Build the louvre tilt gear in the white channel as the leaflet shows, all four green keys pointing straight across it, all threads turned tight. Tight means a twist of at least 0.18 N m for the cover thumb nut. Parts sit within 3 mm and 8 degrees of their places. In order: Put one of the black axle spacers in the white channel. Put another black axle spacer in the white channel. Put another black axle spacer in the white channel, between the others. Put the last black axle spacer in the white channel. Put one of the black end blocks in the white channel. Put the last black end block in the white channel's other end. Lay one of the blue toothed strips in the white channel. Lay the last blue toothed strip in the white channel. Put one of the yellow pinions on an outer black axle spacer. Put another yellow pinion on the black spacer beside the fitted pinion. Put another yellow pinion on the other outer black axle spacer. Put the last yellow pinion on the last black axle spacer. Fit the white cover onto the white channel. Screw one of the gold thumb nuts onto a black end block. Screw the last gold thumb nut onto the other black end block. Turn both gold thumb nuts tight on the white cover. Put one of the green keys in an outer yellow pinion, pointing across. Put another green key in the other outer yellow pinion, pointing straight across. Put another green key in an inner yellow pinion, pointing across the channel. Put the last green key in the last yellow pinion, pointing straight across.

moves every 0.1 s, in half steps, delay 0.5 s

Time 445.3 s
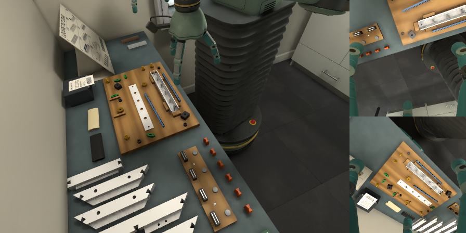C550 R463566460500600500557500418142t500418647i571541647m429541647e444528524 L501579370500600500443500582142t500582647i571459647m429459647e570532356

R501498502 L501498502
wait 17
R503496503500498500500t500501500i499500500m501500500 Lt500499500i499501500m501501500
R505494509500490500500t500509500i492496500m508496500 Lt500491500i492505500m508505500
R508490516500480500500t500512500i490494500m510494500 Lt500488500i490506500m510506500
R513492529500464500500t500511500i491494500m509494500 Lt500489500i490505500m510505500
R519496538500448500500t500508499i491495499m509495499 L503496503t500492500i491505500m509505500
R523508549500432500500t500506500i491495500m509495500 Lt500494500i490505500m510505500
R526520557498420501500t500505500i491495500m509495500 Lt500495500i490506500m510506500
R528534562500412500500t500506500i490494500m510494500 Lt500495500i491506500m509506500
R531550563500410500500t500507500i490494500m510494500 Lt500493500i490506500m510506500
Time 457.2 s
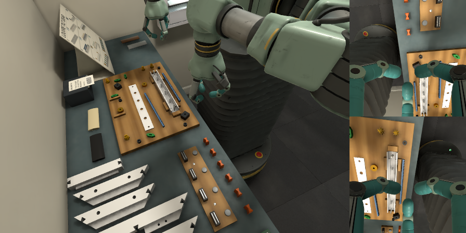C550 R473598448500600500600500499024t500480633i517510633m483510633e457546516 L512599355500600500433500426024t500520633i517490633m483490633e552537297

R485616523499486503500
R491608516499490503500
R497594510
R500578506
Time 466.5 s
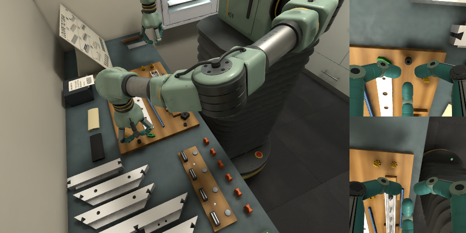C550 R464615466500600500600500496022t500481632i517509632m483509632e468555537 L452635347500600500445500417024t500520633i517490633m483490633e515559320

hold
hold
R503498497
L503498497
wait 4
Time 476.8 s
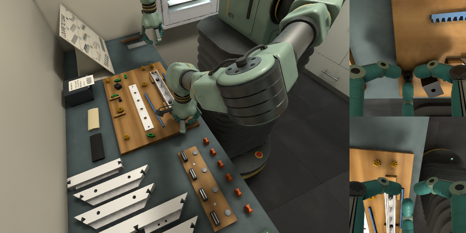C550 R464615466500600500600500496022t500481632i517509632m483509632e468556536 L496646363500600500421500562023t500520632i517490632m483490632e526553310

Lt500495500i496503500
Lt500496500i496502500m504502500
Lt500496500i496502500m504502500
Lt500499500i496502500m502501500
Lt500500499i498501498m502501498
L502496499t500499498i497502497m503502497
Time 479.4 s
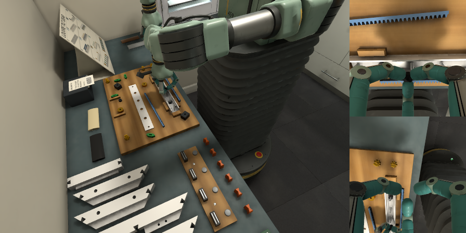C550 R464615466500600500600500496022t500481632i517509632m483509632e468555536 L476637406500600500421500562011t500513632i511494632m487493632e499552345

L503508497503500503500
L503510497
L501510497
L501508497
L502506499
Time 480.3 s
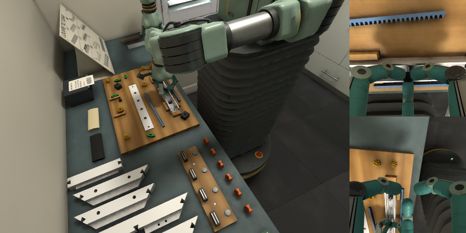C550 R464615466500600500600500496022t500481632i517509632m483509632e468555536 L475640407499600501421498562011t500513632i511494632m487493632e499554346

hold
hold
Rt500499500i501501500m499501500 Li498501499m502501499
Lt500499500i499500500m501501500
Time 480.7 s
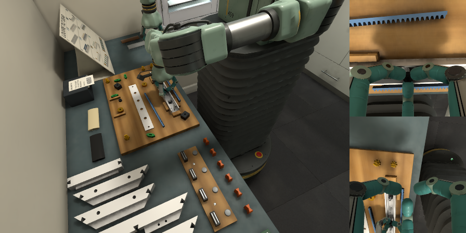C550 R464615466500600500600500496022t500481632i517509632m483509632e468555536 L475641407499600502421498562011t500513632i511494632m488493631e499555346

Lt500501500i501500500m499500500
Lt500502500i501499500m498499500
Lt500503500i502498500m497498500
Lt500503500i503498500m497498500
hold
Lm498498501
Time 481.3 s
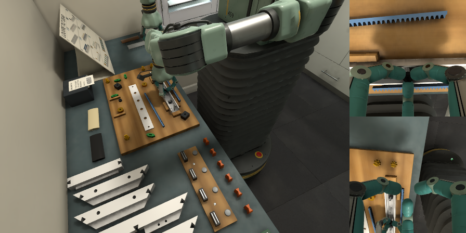C550 R464615466500600500600500496024t500480632i517510632m483510632e468555536 L475641407499600502421498562011t500513632i512494632m488493632e499555346

Lm498499501
R496494491500498500500 L503486497m498499501
R489490476 L503470497500498500500
R475488456500494500500 L507448491500492500500t500501500
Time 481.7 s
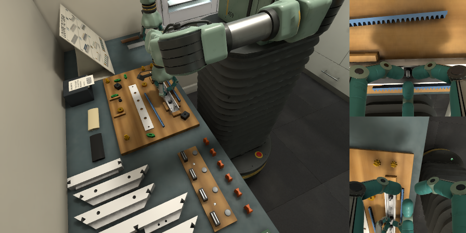C550 R464615466500600500600500496024t500480632i518510632m482510632e468555536 L475641407499600502421498562017t500517632i514492632m485492631e499555346

R462490435500490500500 L513428482500484500500i501499500m501500500
R447494411500486500500 L529414463500466500500
R435500390500484500500 L546404440500444500500
R424506375500482500500 L565408413500418500500
R418512364501480502500 L579418393499398498500m500500501
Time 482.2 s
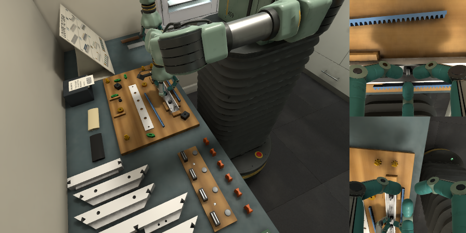C550 R463615465500600500600500496024t500480632i518510632m482510632e467555535 L475640407499600501421498562020t500518632i515492632m483491632e499554346

R416518359499480503500 L589434380499386498500
R416526357499480503500 L593450375499380498500
R416536359499480503500 L591464380499384498500
R416546365499480503500 L585478391499392498500
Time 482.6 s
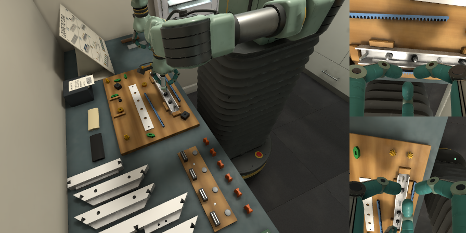C550 R455614453501600500600499503024t500480632i518510632m482510632e460555523 L478628403499600501413498549021t500518632i516491632m484491632e502546339

R423554377499482503500 L573488406499408498500e598510420
R434562395499484503500 L562496421499422498500e588510434
R449566417499488503500 L547502439501440497500
R463568441499490503500 L537506456501456497500
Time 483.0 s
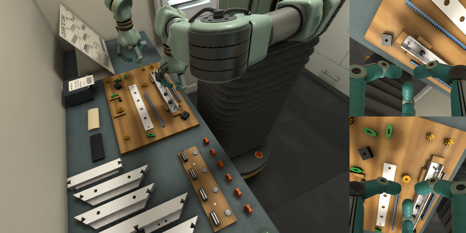C550 R442617431501600500599499514024t500480632i518510632m482510632e452555501 L491616385498600500400498492021t500518632i516491632m484491633e516541321

R476562464 L522506474499472498500
R487552482
R495536493
L503498501
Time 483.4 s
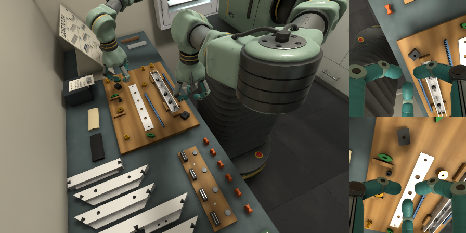C550 R429625410501600500597499524024t500480632i518510632m482510632e450559478 L503614368499600500419499442021t500518632i516491632m484491633e532542306

R501506502
hold
hold
hold
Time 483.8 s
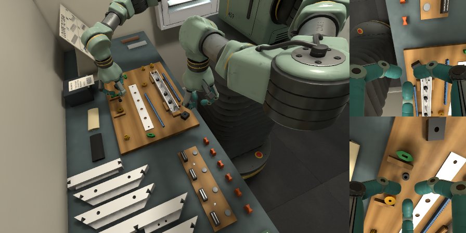C550 R424634402500600500596500528024t500480632i518510632m482510632e452565467 L507615363500600500431500427021t500518632i516491632m484491633e540544301

hold
hold
R502498506 L500498504
hold
hold
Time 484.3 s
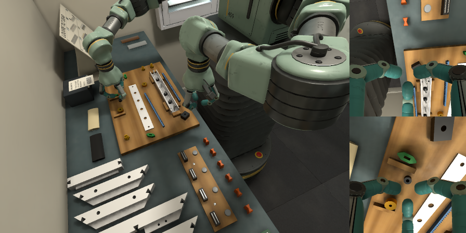C550 R424638402500600500596500528024t500480632i518510632m482510632e452567466 L508615362500600500432500426021t500518632i516491632m484491633e540544301

hold
L501498502
hold
R501496502
R501500502
R500510500
R500522500
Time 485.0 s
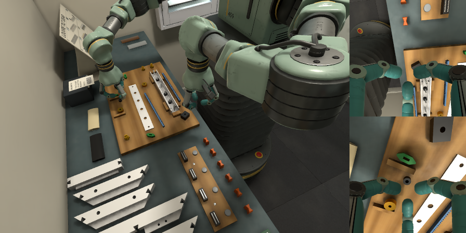C550 R424638402500600500596501528024t500480632i518510632m482510632e452567466 L507615363500600500432500426021t500518632i516491632m484491633e539544302

R500530500
R501532502
R501526502
R501518502
R503512501
R503508501
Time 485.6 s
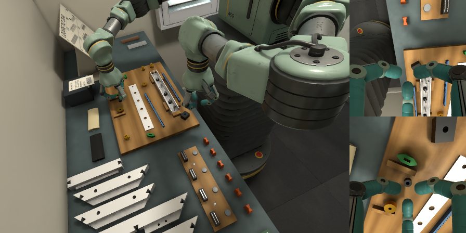C550 R423640402500600500596500528024t500480632i518510632m482510632e452568466 L507615363500600500432500426021t500518632i516491632m484491633e539544302

hold
hold
hold
R503500503t500502500i499499500m501499500
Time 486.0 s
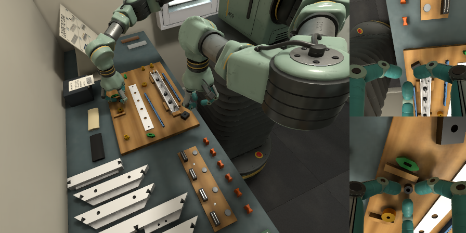C550 R423645402500600500596500528024t500480632i518510632m482510632e453571465 L507615363500600500432500426021t500518632i516491632m484491633e539544302

R503502503t500505500i496498500m504498500
hold
Rt500504500i496498500m504498500
Rt500504500i496498500m504498500
Ri496498500m504498500
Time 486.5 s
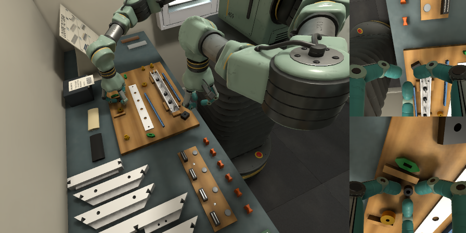C550 R423646402500600500596500528024t500480632i518510632m482510632e453572465 L507615363500600500432500426021t500518632i516491632m484491633e539544302

Rt500499500i498499500m504498500
Rt500500499i499499499m501499499
Rt500502498i496497497m503498497
R501494502i497498498m502499498
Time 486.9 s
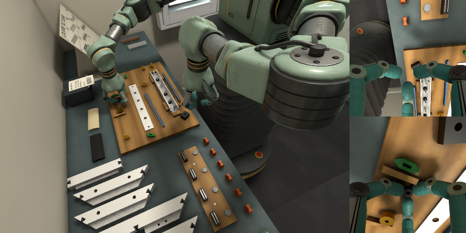C550 R423647402500600500596500528016t500485632i514508632m486508632e453572465 L507615363500600500432500426021t500518632i516491632m484491633e539544302

R503482501t500502499
R508466503500496500500
R528456513500482500500
R556456524500464500500
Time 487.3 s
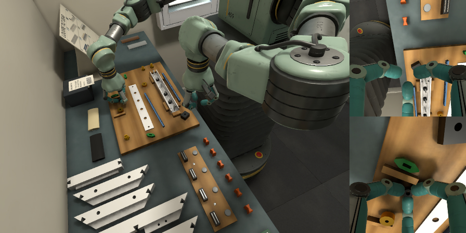C550 R423646402500600500596500528012t500486633i512507633m489506633e453572465 L507615363500600500432500426021t500518632i516491632m484491633e539544302

R590462539500444500500
R615468548500428500500
R635476556501414497500
R642482559501410497500i497498498
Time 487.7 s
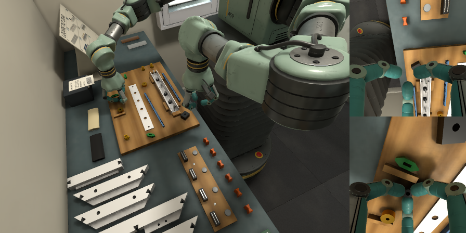C550 R423645402500600500596500528011t500486632i512507633m489506632e453571465 L507615363500600500432500426021t500518632i516491632m484491633e539544302

R638490559501412497500
R628494554502420499500t500502499
R609500544500430500500
R591504536501442497500
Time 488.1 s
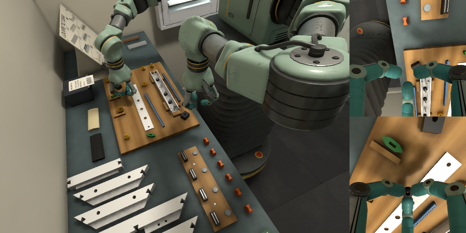C550 R435639406499600500586501552011t500486632i512507633m489506632e451566474 L507615363500600500432500426021t500518632i516491632m484491633e539544302

R568508528501458497500t500501500
R548508520499470498500
R528506513
R515502507500492500500t500502499i498498498m501500499
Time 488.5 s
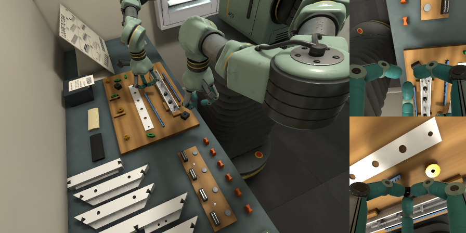C550 R456637415499600500552501585011t500486632i512507633m489506632e450563484 L507615363500600500432500426021t500518632i516491632m484491633e539544302

hold
hold
hold
R501498502
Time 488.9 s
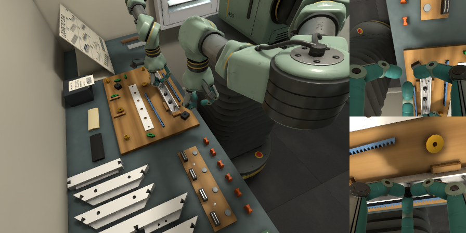C550 R468638420500600500527500596011t500486632i512507633m489506632e450563486 L507615363500600500432500426021t500518632i516491632m484491633e539544302

hold
hold
R500500500
hold
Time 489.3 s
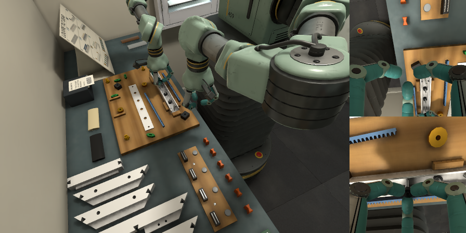C550 R470638421500600500524500597011t500486632i512506632m488506632e450563486 L507615363500600500432500426021t500518632i516491632m484491633e539544302

Rm502499500
Rm502499499
hold
Ri497499499
hold
R503498501494500500500t500502498
R503500501482498503500i497498498m502499499
